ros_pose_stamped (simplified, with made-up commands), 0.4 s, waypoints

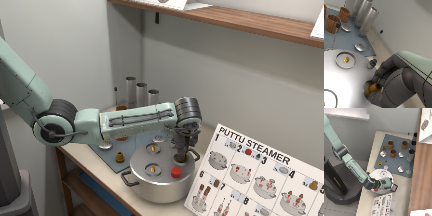R 47 -592 139, -1 -1 -100, 83 -56 -1, 23, tips 19 35 148, 31 77 150, 9 78 150, -13 48 79. Base. Camera -641 -213 752, 80 -35 -49, -38 -92 3
pose: {position: {x: 0.0470, y: -0.5916, z: 0.1389}, orientation: {x: -0.884, y: -0.468, z: 0.006, w: 0.000}}
gripper: {position: 0.0235}
thumb: {thumb_x: 0.0194, thumb_y: 0.0350, thumb_z: 0.1481}
index: {index_x: 0.0309, index_y: 0.0771, index_z: 0.1498}
middle: {middle_x: 0.0086, middle_y: 0.0780, middle_z: 0.1498}
ring: {ring_x: -0.0133, ring_y: 0.0485, ring_z: 0.0792}
base: {forward: 0.0000, left: 0.0000, turn_left: 0.000}

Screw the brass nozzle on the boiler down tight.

pose: {position: {x: 0.0470, y: -0.5933, z: 0.1388}, orientation: {x: -0.723, y: -0.691, z: -0.001, w: 0.000}}
gripper: {position: 0.0236}
thumb: {thumb_x: 0.0187, thumb_y: 0.0356, thumb_z: 0.1482}
index: {index_x: 0.0310, index_y: 0.0763, index_z: 0.1498}
ring: {ring_x: -0.0134, ring_y: 0.0489, ring_z: 0.0797}
